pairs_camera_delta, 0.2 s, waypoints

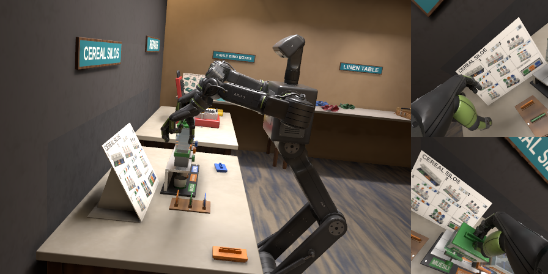R -87 -74 1590, -11 97 21, -99 -12 6, 8, tips 14 35 125, 24 57 126, 6 58 125, -10 42 56, -22 42 51. L -96 9 1334, -10 97 23, 99 11 -3, 67, tips 15 -6 125, 24 -88 126, 6 -88 126, -10 -40 66, -22 -40 59. Base. Camera 605, 10 -97 -22

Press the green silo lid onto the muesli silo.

R: position x=-1 y=+9 z=+3 rotation rx=+0.4 ry=+0.1 rz=-0.3 grip=-8 thumb thumb_x=+3 thumb_y=+21 thumb_z=-8 index index_x=-2 index_y=-11 index_z=-4 middle middle_x=-1 middle_y=-10 middle_z=-5 ring ring_x=+0 ring_y=+0 ring_z=+0 little little_x=+0 little_y=+0 little_z=+0 | L: position x=-1 y=+0 z=+0 rotation rx=+0.0 ry=+0.0 rz=-0.1 grip=-1 thumb thumb_x=+0 thumb_y=+0 thumb_z=+0 index index_x=+0 index_y=+0 index_z=+0 middle middle_x=+0 middle_y=+0 middle_z=+0 ring ring_x=+0 ring_y=+0 ring_z=+0 little little_x=+1 little_y=+0 little_z=-1 | base forward=+0 left=+0 turn_left=+0.0
